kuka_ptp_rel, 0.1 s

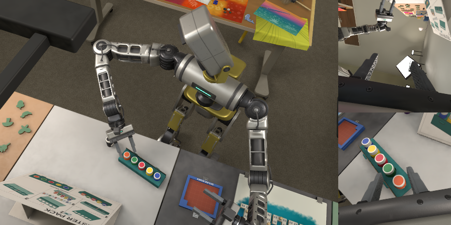R joints 82 66 -93 116 -84 37 -18, 456 -142 91, 35 64 -68, 88 -48 -1, 52. L joints 47 34 -2 73 -57 98 111, 496 229 272, 1 -100 -1, 98 0 18, 70. Torso joints 341. Base. Camera 781 193 1240, -45 -23 -86, -57 82 8

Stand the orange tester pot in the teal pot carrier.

R: PTP_REL {A1 3.18, A2 -0.64, A3 -1.36, A4 0.76, A5 0.23, A6 1.93, A7 2.14}
R: GRIP(68.9)
L: PTP_REL {A1 0.16, A2 0.02, A3 -0.02, A4 0.03, A5 0.03, A6 -0.02, A7 0.18}
SET_torso({t1 -1.4})
